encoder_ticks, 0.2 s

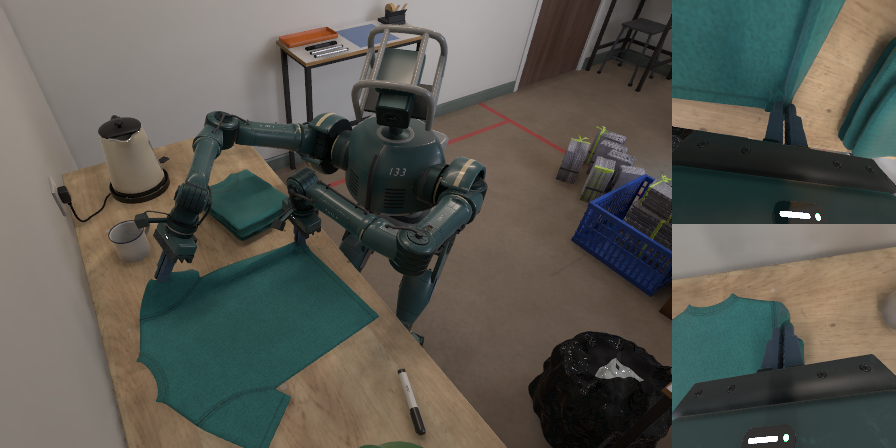R joints 115 35 -110 76 -98 71 -121, 655 -260 977, 53 -17 -83, -30 -95 0, 4. L joints 98 3 -81 97 101 -89 79, 335 -105 922, -5 -15 -99, -29 -94 15, 5. Torso joints 261. Base. Camera 999 464 1767, -61 -42 -67, -56 83 0
3352,2446,801,2908,931,2860,676,4,3164,2077,1124,3157,3196,1033,2946,5,261,0,0,2048

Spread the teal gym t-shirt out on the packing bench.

3354,2398,813,2866,942,2877,678,7,3157,2105,1136,3174,3202,1039,2937,6,261,0,0,2048
